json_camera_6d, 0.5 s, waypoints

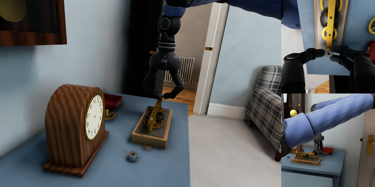R 79 15 651, -7 94 32, -97 -14 22, 14, tips 0 -21 159, 15 15 161, -15 16 161. Base. Camera 299, 7 -95 -32
{"arm": {"position": [0.079, 0.015, 0.651], "rotation": [-0.253, 0.294, -0.922, -0.965, -0.145, 0.218], "gripper": 0.014, "thumb": [0.000, -0.021, 0.159], "index": [0.015, 0.015, 0.161], "middle": [-0.015, 0.016, 0.161]}, "base": [0.000, 0.000, 0.000]}

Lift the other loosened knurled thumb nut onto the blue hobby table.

{"arm": {"position": [0.079, 0.015, 0.651], "rotation": [0.260, 0.330, -0.907, -0.963, 0.021, -0.268], "gripper": 0.000, "thumb": [0.000, -0.013, 0.156], "index": [0.015, 0.011, 0.158], "middle": [-0.015, 0.011, 0.158]}, "base": [0.000, 0.000, 0.000]}
